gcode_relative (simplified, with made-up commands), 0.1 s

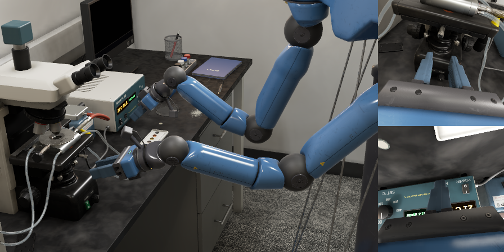R 506 -581 44, 50 -49 -71, 70 72 -1, 0. L 766 -143 127, 73 -59 -34, -63 -78 -1, 33. Camera 1102 1190 904, -37 -82 -44, -90 43 -3

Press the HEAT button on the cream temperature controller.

T1 G91 G1 X3.5 Y-3.7 Z-0.7
T2 G91 G1 X-9.5 Y7.4 Z7.7 A0.0 B0.0 C0.0 S66.3
